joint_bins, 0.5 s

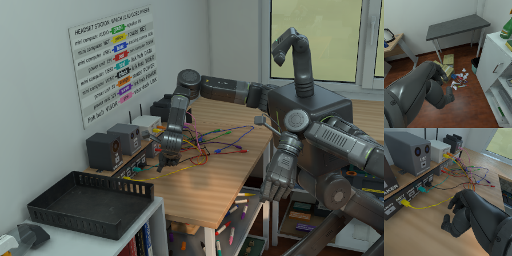R joints 114 29 -122 95 -94 106 13, 511 -275 94, 31 -24 -92, -56 -83 2, 7, tips 18 31 106, 18 62 108, 6 43 74, -10 40 66, -21 39 60. L joints 139 81 -102 140 -108 100 -61, 400 336 268, 35 -22 -91, -53 -85 0, 7, tips 17 -31 107, 18 -62 108, 6 -43 74, -10 -40 66, -22 -39 60. Torso joints 191. Base. Camera 906 1257 907, -31 -87 -38, -93 35 -6

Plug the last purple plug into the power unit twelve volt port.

152 130 129 191 162 124 148 17 128 128 128 128 128 128 128 128 128 128 128 128 128 128 128 129 128 128 128 129 128 128 17 128 128 128 128 128 128 128 128 128 128 128 128 128 128 128 127 128 128 128
